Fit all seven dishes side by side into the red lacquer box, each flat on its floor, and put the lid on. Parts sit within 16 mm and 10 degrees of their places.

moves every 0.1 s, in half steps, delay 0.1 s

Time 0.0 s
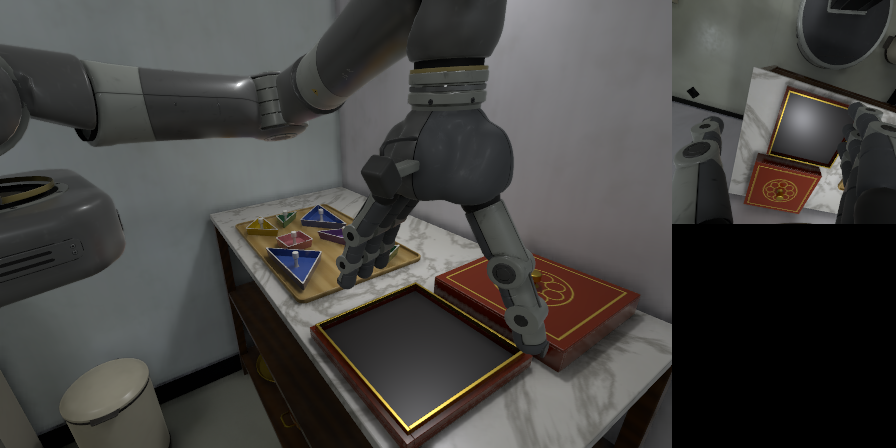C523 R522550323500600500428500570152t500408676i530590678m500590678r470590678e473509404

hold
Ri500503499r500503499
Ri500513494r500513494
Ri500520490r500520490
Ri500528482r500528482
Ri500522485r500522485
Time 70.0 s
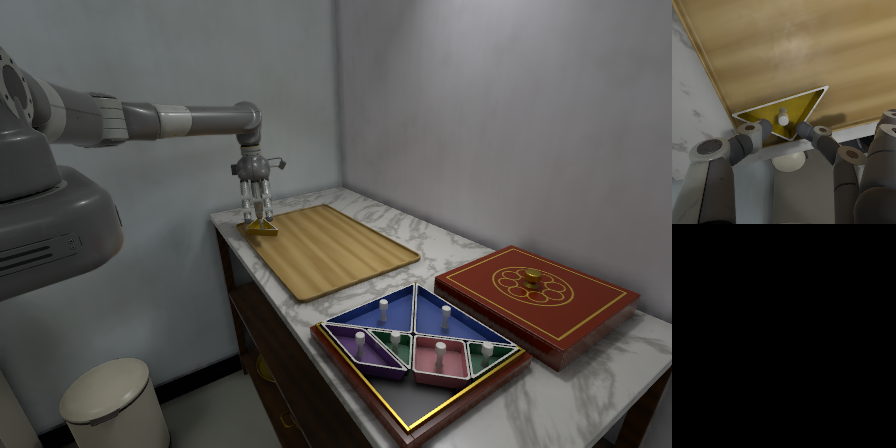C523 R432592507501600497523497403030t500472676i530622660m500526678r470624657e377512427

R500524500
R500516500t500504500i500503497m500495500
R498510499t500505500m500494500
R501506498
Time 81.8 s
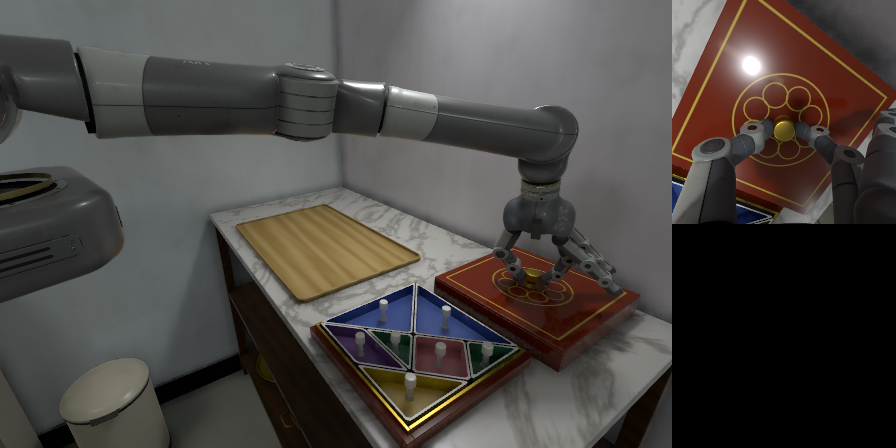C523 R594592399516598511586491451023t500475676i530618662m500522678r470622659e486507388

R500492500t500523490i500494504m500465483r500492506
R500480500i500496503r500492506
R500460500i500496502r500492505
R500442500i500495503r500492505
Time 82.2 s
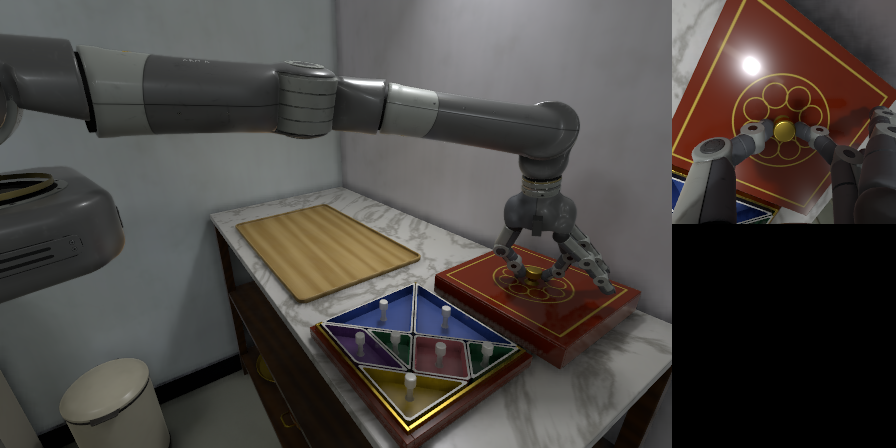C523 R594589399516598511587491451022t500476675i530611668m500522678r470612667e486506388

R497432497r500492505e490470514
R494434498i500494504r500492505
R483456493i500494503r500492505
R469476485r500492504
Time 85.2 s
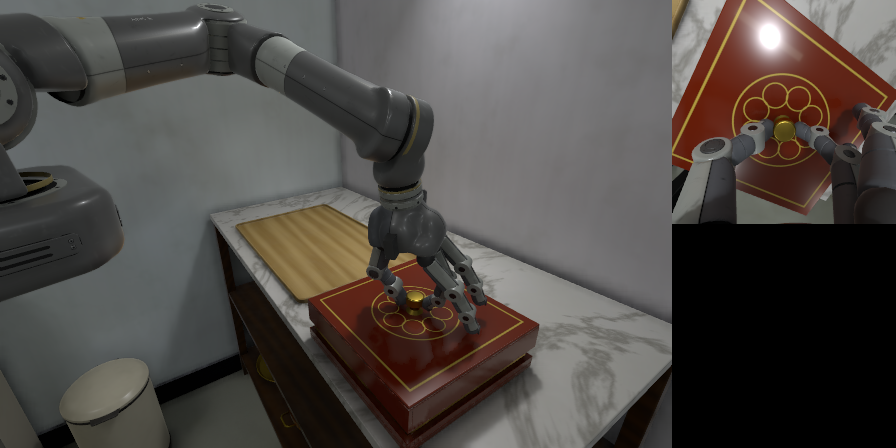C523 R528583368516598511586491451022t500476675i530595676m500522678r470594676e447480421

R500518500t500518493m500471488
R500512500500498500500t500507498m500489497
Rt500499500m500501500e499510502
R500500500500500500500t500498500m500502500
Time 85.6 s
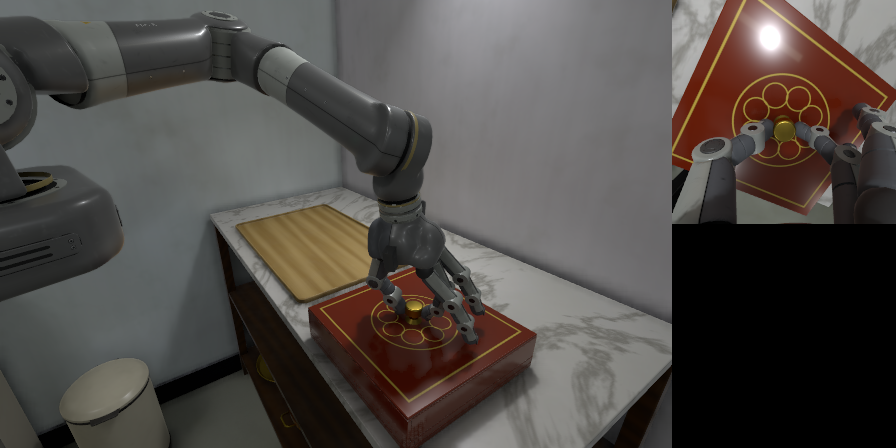C523 R528587368516598511587491451023t500476675i530595676m500522678r470594676e448483421

Rt500497500m500503500
Rt500496500m500503500
Rt500490500i500514493m500509500r500514493
Rt500492500i500517491m500508500r500517491
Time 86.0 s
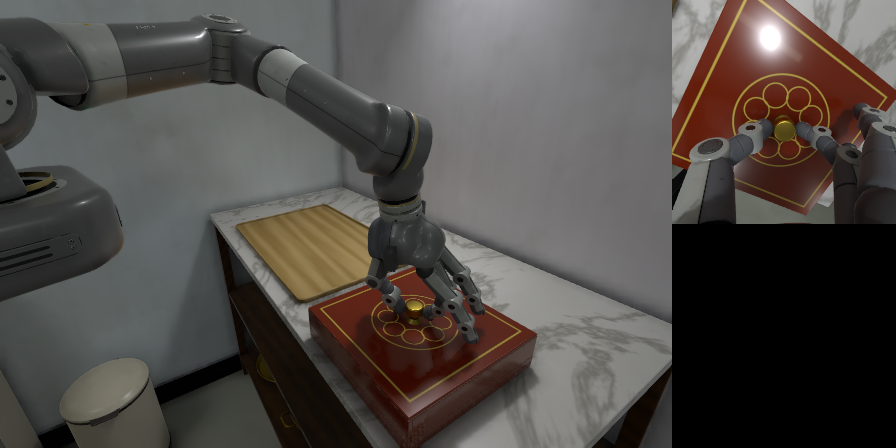C523 R528587368516598511587491451029t500473676i530595676m500525678r470594676e447484421

Ri500517490m500506500r500517490
Ri500515490r500516489
Ri500513490r500514489
R500494500i500511491r500511491
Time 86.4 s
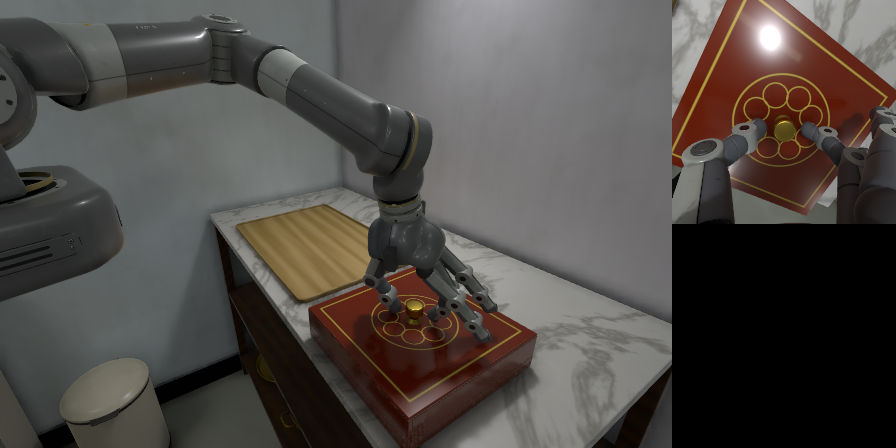C523 R528587368516598511587491451044t500465676i530613666m500533678r470613666e447484421

R500486500
R496464499
R492442498i500505496r500502499
R477428494
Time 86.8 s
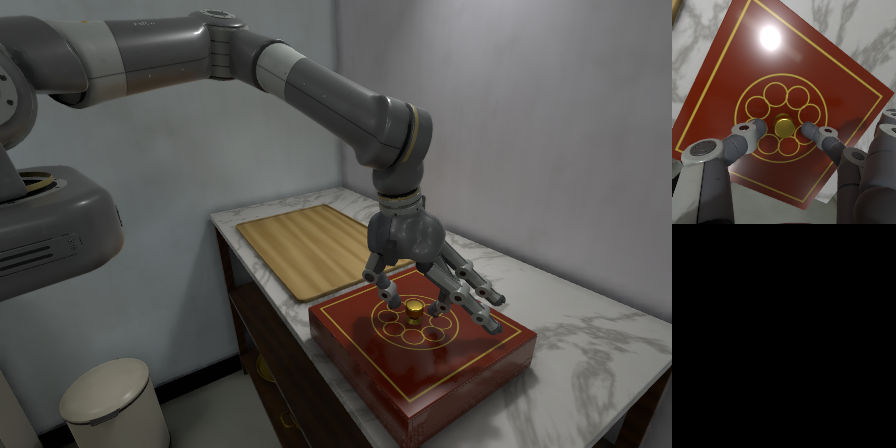C523 R528583368516598511587491451045t500465676i530621660m500533678r470624657e447481421

R457422490i500503497e461440499
R446424487e454442500
R444432484
R460454489
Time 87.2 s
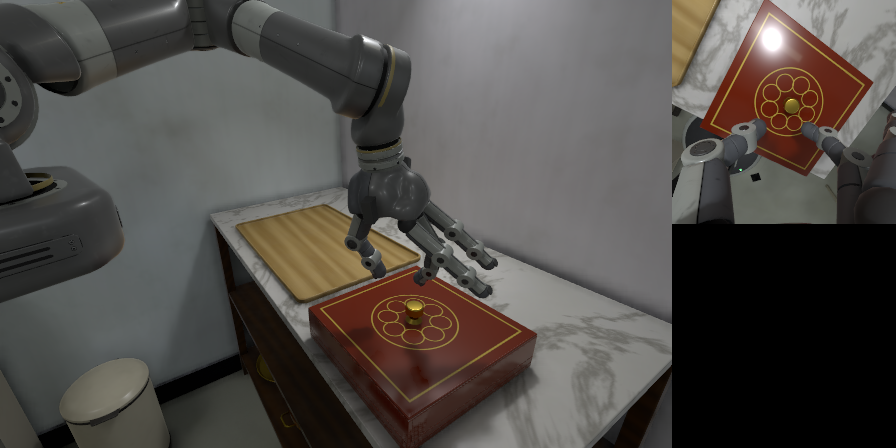C523 R520567366517598511587491451045t500465676i530624657m500533678r470625657e438468421

R479476494
R492492498
hold
hold
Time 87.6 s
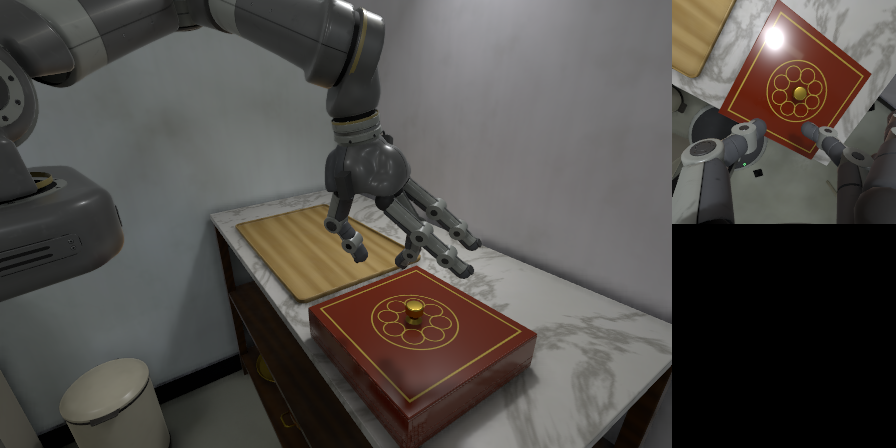C523 R514560364516598511587491451045t500465676i530625657m500533678r470625657e433461421

R500500500
hold
hold
hold
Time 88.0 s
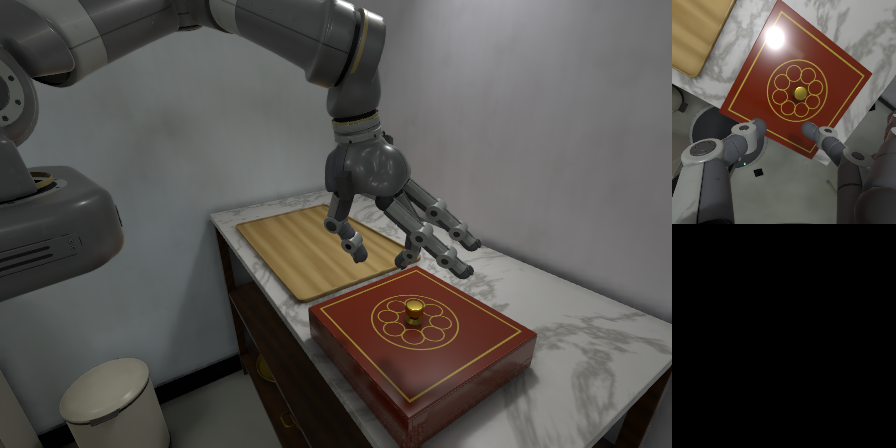C523 R514560364516598511587491451045t500465676i530625657m500533678r470625657e433461420

hold
hold
hold
hold
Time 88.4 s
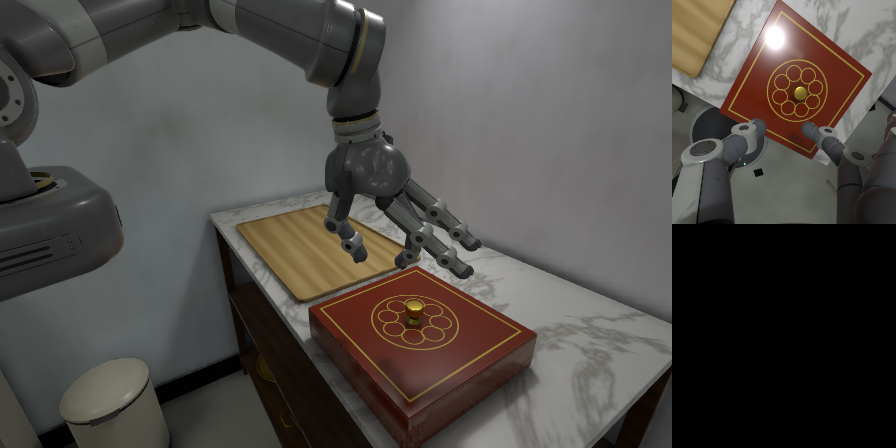C523 R514560364516598511587491451045t500465676i530625657m500533678r470625657e433461420

done
